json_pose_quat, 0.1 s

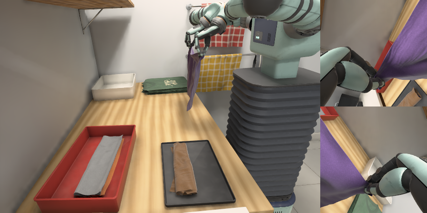R 407 -98 1120, 14 -18 -97, 99 4 14, 0, tips 11 35 105, 18 41 105, 3 40 105. L 407 143 1119, 15 37 -92, -99 4 -14, 0, tips 14 -33 105, 16 -42 105, 3 -35 104. Base. Camera 592 908 1258, -1 -90 -43, -100 3 -5
{"right": {"position": [0.407, -0.098, 1.120], "rotation": [0.114, 0.693, 0.711, -0.014], "gripper": 0.000, "thumb": [0.011, 0.035, 0.105], "index": [0.018, 0.041, 0.105], "middle": [0.003, 0.040, 0.105]}, "left": {"position": [0.407, 0.143, 1.119], "rotation": [0.186, -0.689, 0.696, 0.081], "gripper": 0.000, "thumb": [0.014, -0.033, 0.105], "index": [0.016, -0.042, 0.105], "middle": [0.003, -0.035, 0.104]}, "base": [0.000, 0.000, 0.000]}

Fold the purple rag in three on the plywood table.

{"right": {"rotation": [0.115, 0.693, 0.711, -0.013], "thumb": [0.015, 0.057, 0.096], "index": [0.016, 0.026, 0.098], "middle": [0.004, 0.035, 0.102]}, "left": {"rotation": [0.187, -0.689, 0.695, 0.080], "thumb": [0.015, -0.054, 0.096], "index": [0.016, -0.028, 0.099], "middle": [0.004, -0.031, 0.101]}}
